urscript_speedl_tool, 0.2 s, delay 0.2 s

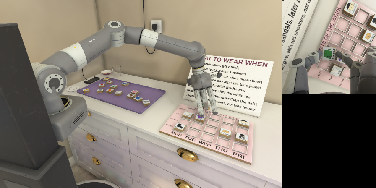R 321 455 771, 26 96 -9, -18 -4 -98, 41, tips 0 -33 176, 30 120 162, 0 31 178, -30 116 164. Base. Camera 533, -2 45 89, 100 4 0

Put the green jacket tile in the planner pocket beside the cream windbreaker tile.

speedl(in_tool([0.185, 0.052, 0.094, -0.17, 0.00, 0.65]), a=5)
rq_move(212)
set_thumb([0.000, 0.000, 0.000])
set_index([0.000, 0.000, 0.000])
set_middle([0.000, 0.000, 0.000])
set_ring([0.000, 0.000, 0.000])
set_base([0.000, 0.000, 0.00])
